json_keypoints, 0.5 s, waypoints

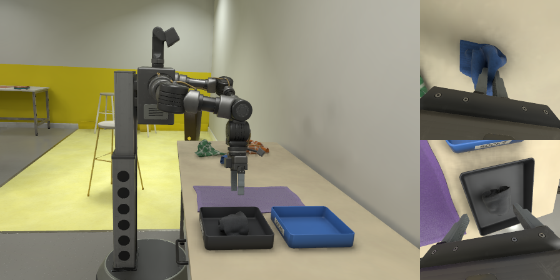R 336 -708 954, 0 -24 -97, 0 -97 24, 98. L 480 19 867, -1 6 -100, 17 -98 -6, 12. Base. Camera 56 -1819 1385, 15 96 -22, 99 -14 5
{"right": {"points": [335.3, -679.5, 1070.0, 336.0, -651.1, 939.3, 335.6, -765.8, 967.9]}, "left": {"points": [481.0, 12.2, 986.8, 482.8, 3.4, 866.1, 477.4, 34.8, 867.9]}, "base": [0.0, 0.0, 0.000]}

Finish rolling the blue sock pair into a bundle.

{"right": {"points": [353.2, -634.1, 1076.4, 353.0, -601.2, 946.0, 353.7, -719.5, 972.6]}, "left": {"points": [474.5, 59.2, 999.1, 480.1, 26.4, 883.0, 475.7, 51.7, 878.6]}, "base": [0.2, 0.0, 0.000]}
